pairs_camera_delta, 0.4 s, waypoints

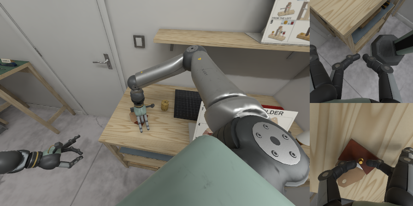R -95 111 737, 1 68 73, 31 70 -65, 21, tips 0 -20 129, 23 98 133, 0 18 131, -23 102 129. L -396 276 540, 55 30 78, 48 65 -59, 5, tips 0 12 145, 23 -102 129, 0 -10 146, -23 -103 129. Base. Head -35 47. Camera 632, 0 -68 -73

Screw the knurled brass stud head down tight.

R: position x=+2 y=-1 z=+1 rotation rx=-0.3 ry=-35.3 rz=-37.8 grip=+1 thumb thumb_x=+0 thumb_y=+0 thumb_z=+0 index index_x=+0 index_y=+3 index_z=-3 middle middle_x=+0 middle_y=+1 middle_z=+0 ring ring_x=+0 ring_y=+0 ring_z=+0 | L: position x=+0 y=+0 z=+0 grip=+1 thumb thumb_x=+0 thumb_y=+0 thumb_z=+0 index index_x=+0 index_y=-1 index_z=+0 middle middle_x=+0 middle_y=+0 middle_z=+0 ring ring_x=+0 ring_y=+0 ring_z=+0 | base forward=+0 left=+0 turn_left=+0.0
